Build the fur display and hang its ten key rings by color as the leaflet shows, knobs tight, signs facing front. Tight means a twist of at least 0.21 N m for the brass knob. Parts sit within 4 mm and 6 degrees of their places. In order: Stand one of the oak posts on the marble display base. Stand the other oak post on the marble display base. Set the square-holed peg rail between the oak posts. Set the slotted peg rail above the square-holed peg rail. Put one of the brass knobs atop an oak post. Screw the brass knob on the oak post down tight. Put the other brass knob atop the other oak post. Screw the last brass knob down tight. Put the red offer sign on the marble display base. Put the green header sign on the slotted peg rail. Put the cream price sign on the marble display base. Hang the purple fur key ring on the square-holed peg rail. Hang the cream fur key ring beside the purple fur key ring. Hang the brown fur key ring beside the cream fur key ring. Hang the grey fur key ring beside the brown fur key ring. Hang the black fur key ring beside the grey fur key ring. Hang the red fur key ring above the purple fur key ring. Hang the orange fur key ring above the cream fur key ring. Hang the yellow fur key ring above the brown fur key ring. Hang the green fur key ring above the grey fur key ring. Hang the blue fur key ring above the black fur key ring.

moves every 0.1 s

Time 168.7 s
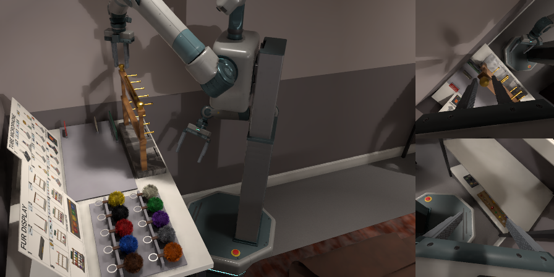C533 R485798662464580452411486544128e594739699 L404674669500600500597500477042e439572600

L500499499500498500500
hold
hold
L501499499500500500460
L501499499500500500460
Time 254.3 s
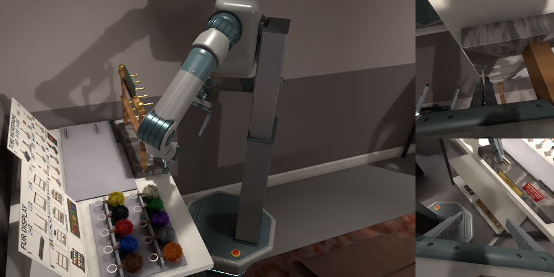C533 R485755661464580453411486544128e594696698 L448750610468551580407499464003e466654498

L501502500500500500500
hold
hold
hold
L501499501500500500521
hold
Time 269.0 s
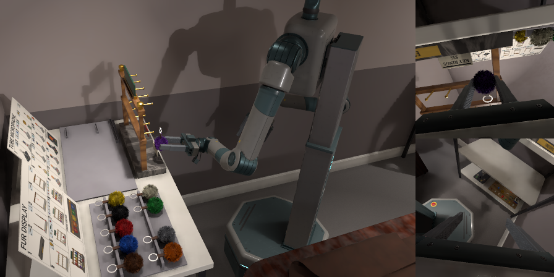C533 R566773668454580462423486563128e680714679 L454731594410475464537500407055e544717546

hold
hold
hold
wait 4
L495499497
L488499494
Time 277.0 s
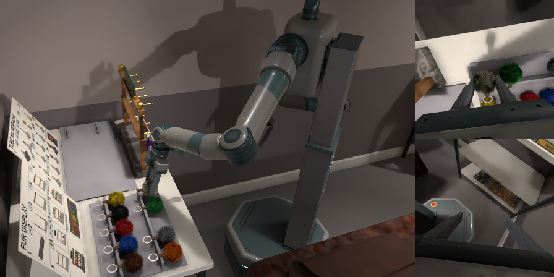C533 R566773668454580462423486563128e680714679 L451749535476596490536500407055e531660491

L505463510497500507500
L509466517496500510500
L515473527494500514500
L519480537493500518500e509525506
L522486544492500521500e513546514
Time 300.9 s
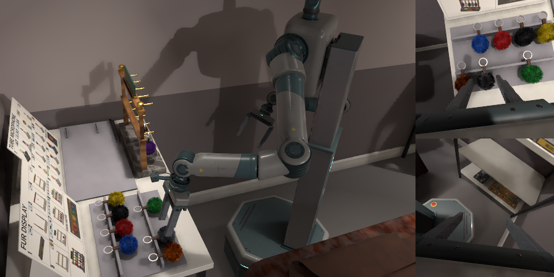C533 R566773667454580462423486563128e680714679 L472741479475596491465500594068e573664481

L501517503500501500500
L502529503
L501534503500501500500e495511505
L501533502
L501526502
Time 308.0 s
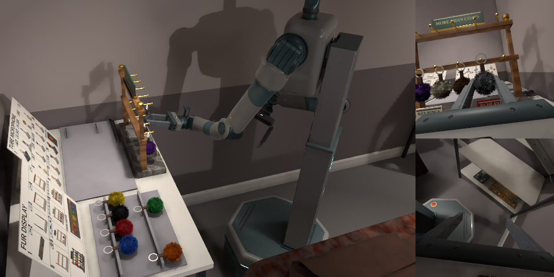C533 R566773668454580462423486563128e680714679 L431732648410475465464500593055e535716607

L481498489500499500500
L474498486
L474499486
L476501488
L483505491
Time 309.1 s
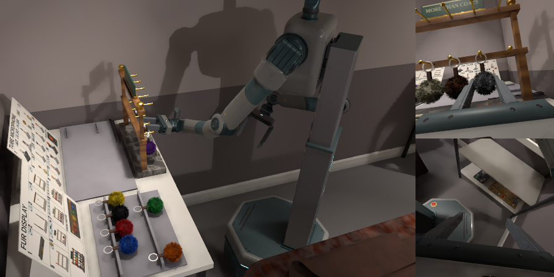C533 R566773668454580462423486563128e680714679 L419734642410475464463500593055e528711608

L501499499499500500513
hold
hold
hold
L503500500
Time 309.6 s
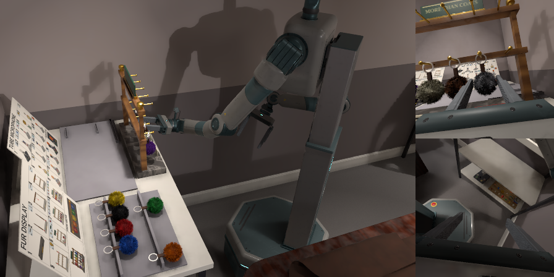C533 R566773668454580462423486563128e680714679 L419734642410474464463501593068e528711608

L509502503
L519505506
L532508511501500499500
L543511510502500498500
L549512500503500495500
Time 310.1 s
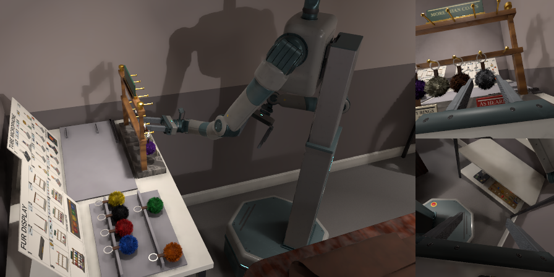C533 R566773668454580462423486563128e680714679 L427737645410476464463501593068e533714608

L551512484504500492500
L549511465506500489500
L547509452508501487500
L544507440510501486500
L542506432511502484500
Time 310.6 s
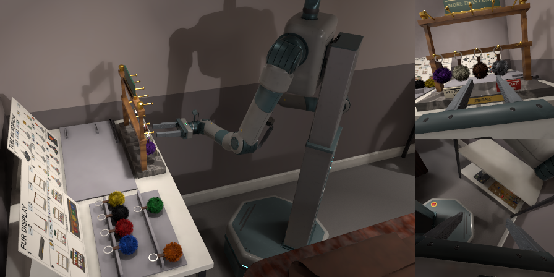C533 R566773668454580462423486563128e680714679 L446741633407493464464498593068e552724588

L539506427512502483500e547507416
L537505424513503482500e543499414
L532504422513503480500e537491412
L527504421513504479500e531483411
L520503421513504478500e521476411
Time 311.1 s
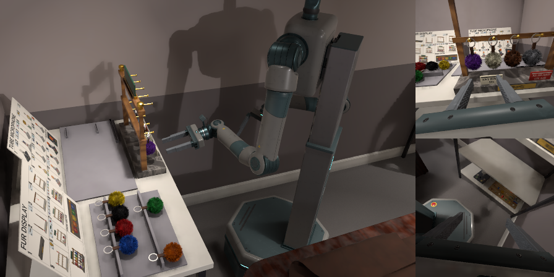C533 R566773668454580462423486563128e680714679 L460744603408524469466491594068e569724554

L514502423512504477500e509468412
L505499426511504476500e495462415
L497498430510504476500e483456419
L490496435509504476500e472451425
L485495439508504475500e465446431
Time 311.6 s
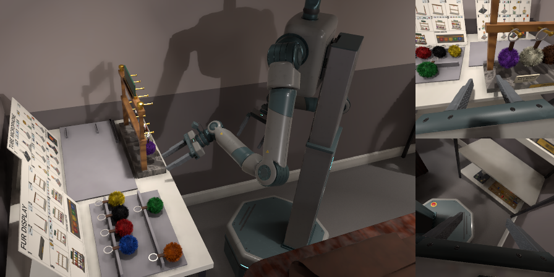C533 R566773668454580462423486563128e680714679 L462745574419556480468487594068e568709520

L481493442507503475500e459441437
L479492443506503474500
L477491444505502474500
L475490444505502473500
L472488443505501472500
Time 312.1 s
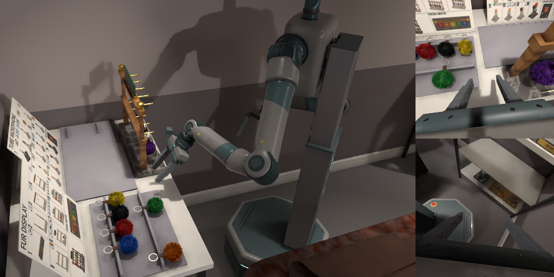C533 R566773667454580462423486563128e680714679 L455743553440579488468489594068e552685498

L469486442505501472500
L467484440505500472500
L465484439505500472500
L465485441504500474500
L467487444504499477500e452484518
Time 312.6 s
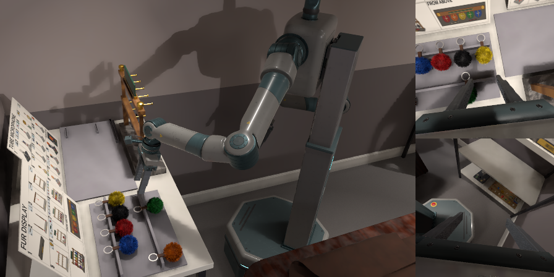C533 R566773668454580462423486563128e680714679 L442739529474596494466496594068e532664492

L469491447504499481500e456502528
L470498450503499484500e456509535
L473506456503500488500e458512538
L481513468501500492500e466511533
L489516480
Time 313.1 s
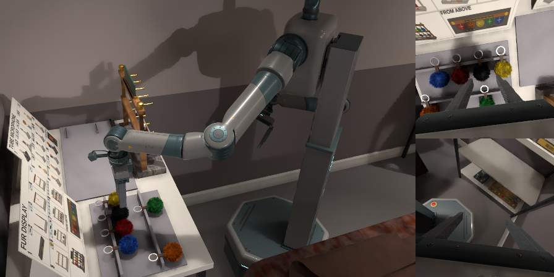C533 R566773668454580462423486563128e680714679 L429738507499600501465499594068e515665504

L496512491
hold
hold
hold
hold
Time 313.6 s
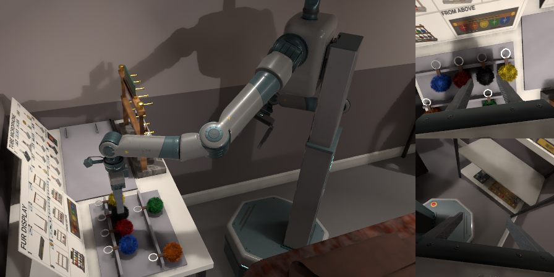C533 R566773668454580462423486563128e680714679 L427741504500600500465500594068e512667507

hold
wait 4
L502498501
hold
hold
hold
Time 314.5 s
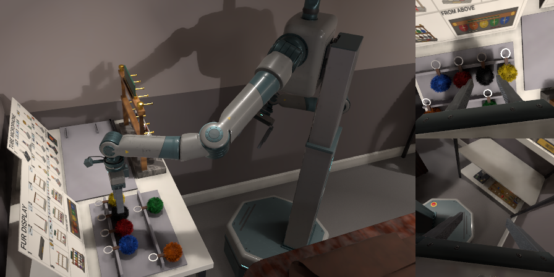C533 R566773668454580462423486563128e680714679 L427742504500600500465500594068e512667507

L501507501
L501516501
L501528502501499500500
L501533501
L501532501
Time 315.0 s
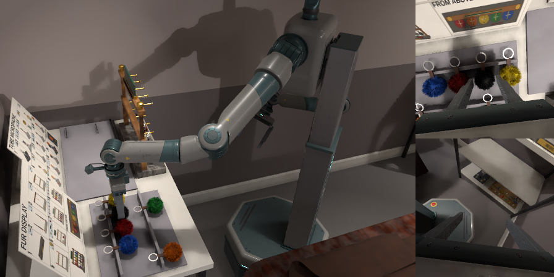C533 R566773668454580462423486563128e680714679 L427749505500600500464500593068e512670510

L502526501
L502515500499500500500
L502507500
hold
hold
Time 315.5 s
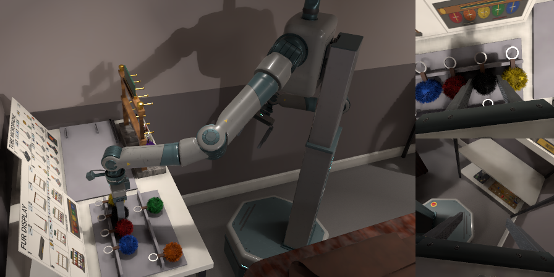C533 R566773668454580462423486563128e680714679 L428756505500600500464500593068e511673513

hold
L501498501500500500460
L501498501500500500460
L501498501500500500460
L501498500500500500490
L501498500500500500490
L501498500500500500490
L501497500
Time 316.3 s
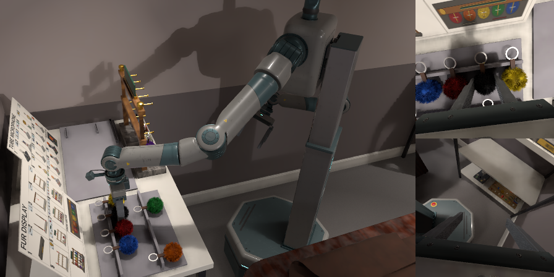C533 R566773668454580462423486563128e680714679 L427756505501600500464500593055e510673513

L502491501
L502483501
L502473500
L502466501500500501500
L504463505500500502500
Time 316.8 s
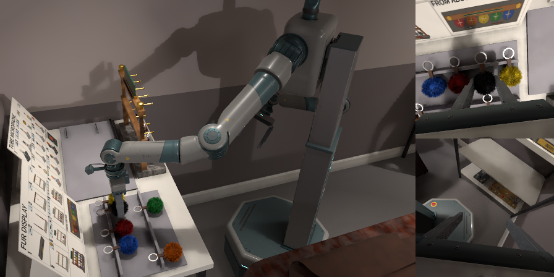C533 R566773668454580462423486563128e680714679 L427748505500600500464500593055e512670510

L508464511499500504500
L516471525498500507500
L526478537496500509500
L535487550495501512500
L540493560494501514500
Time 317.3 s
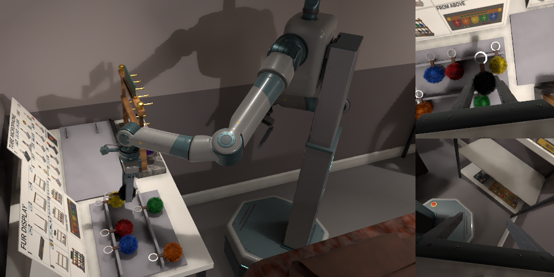C533 R566773668454580462423486563128e680714680 L435739517488599494464502593055e523668499

L544499566494501516500
L545503569493501518500
L544505569492502520500
L544506570492502521500
L542506570491502522500
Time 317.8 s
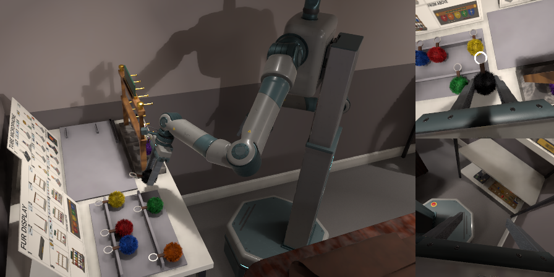C533 R566773668454580462423486563128e680714679 L451741543464592483466504594055e537677497

L539505572491502523500
L535504573491502524500
L532502576491502525500
L527500578491501525500e518560560
L522499580491501526500e515558568
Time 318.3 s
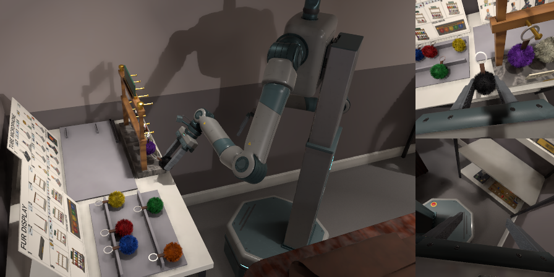C533 R566773668454580462423486563128e680714679 L463743569439575474466506594055e546699513

L514496582492501527500e511552573
L507495584492502527500e508547577
L498492585492502527500e502539580
L491491586492501526500e496531582
L484490585492501525500e490523583
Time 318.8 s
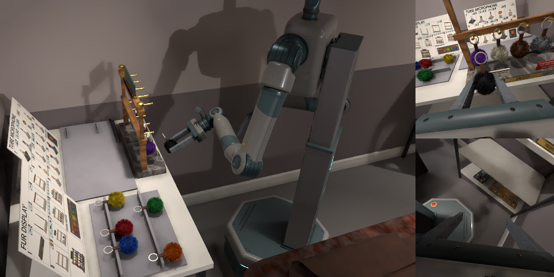C533 R566773668454580462423486563128e680714679 L464742605416543466465505594055e548717544

L479489584493501525500e486516583
L474488582493501524500e482509582
L471487581494501522500e479503582
L468486579495501520500e476496583
L465485577496501518500e474489583
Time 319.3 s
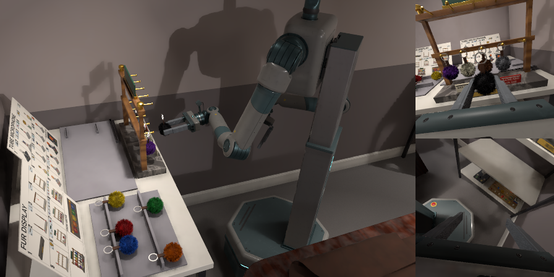C533 R566773668454580462423486563128e680714679 L454738634408514464464503593055e540721577

L461486574497500514500e473482583
L456488571498500509500
L451490563499500505500
L447492553
L451494536
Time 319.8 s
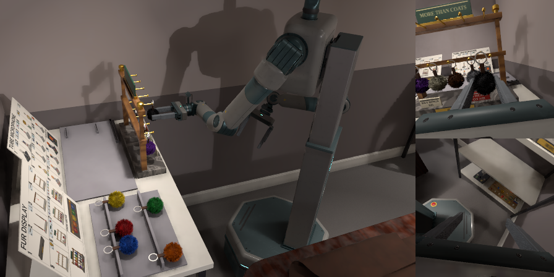C533 R566773668454580462423486563128e680714679 L436733661407499463463501593055e530712610

L460496518
L473499505
L485500498
L494500497501500499500
hold
